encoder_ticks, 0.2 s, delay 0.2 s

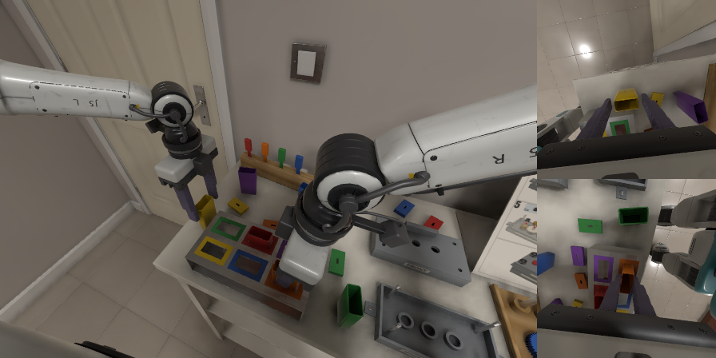R joints 123 8 -118 115 -68 48 10, 325 40 104, 1 18 -98, -99 11 1, 24. L joints 116 53 -125 108 -79 73 -50, 440 278 82, 0 0 -100, 99 -14 0, 67. Torso joints 386. Base. Camera 150 24 500, 70 21 -69, 28 -96 0
3443,2136,707,3360,1278,2596,2162,24,3364,2655,628,3277,1144,2874,1483,67,386,0,0,2048

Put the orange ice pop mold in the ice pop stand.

3428,2123,685,3362,1246,2570,2181,21,3364,2655,629,3276,1144,2874,1483,67,386,0,0,2048
